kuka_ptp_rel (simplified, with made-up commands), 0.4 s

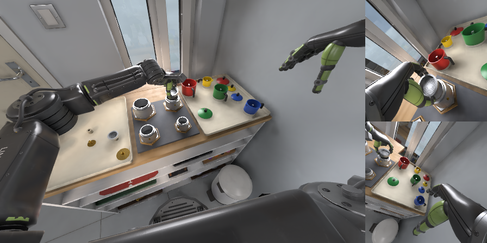R joints 45 93 0 117 97 -96 27, 343 -410 312, 0 0 -100, 100 0 0, 96, tips 15 -12 123, 21 106 124, 4 106 125, -13 107 122, -28 104 102. L joints 89 11 -89 76 54 -56 51, 620 -69 115, 16 -8 -98, -90 41 -18, 59, tips 15 -10 125, 24 -85 125, 6 -83 125, -10 -41 62, -21 -40 56. Torso joints 406. Base. Camera 98 -19 500, 62 -13 -77, -20 -98 0

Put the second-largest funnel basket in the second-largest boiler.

R: PTP_REL {A1 -0.21, A2 0.02, A3 0.14, A4 -0.08, A5 0.00, A6 0.07, A7 -0.07}
L: PTP_REL {A1 -0.54, A2 -0.09, A3 -0.19, A4 -0.11, A5 -0.59, A6 0.34, A7 0.26}
L: GRIP(43.9)
